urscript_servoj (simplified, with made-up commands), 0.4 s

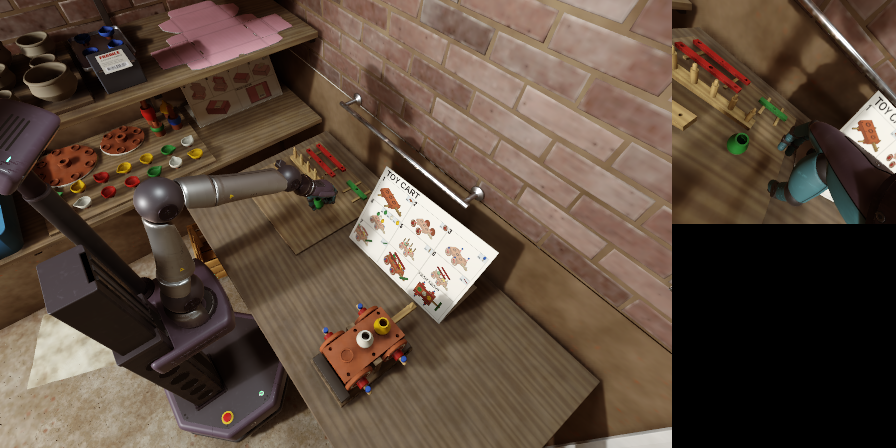R joints -9 13 -4 102 -4 28 7, 572 48 925, 1 -1 -100, 100 1 1, 44, tips 15 17 125, 24 76 125, 7 76 125, -10 40 66, -22 39 59. Torso joints 524. Base. Camera 169 -610 1865, 34 48 -81, 81 -58 -1
servoj([-0.1521, 0.2329, -0.0780, 1.7750, -0.0780, 0.4839, 0.1245])
rq_move(137)
set_thumb([0.015, 0.017, 0.125])
set_index([0.024, 0.076, 0.125])
set_middle([0.007, 0.076, 0.125])
set_ring([-0.010, 0.040, 0.066])
set_little([-0.022, 0.039, 0.059])
set_torso([0.524])
set_base([0.000, 0.000, 0.0000])

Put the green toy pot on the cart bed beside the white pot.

servoj([-0.3373, 0.3760, -0.1278, 1.6925, -0.2116, 0.4492, 0.3890])
rq_move(138)
set_middle([0.007, 0.077, 0.125])
set_little([-0.021, 0.039, 0.059])
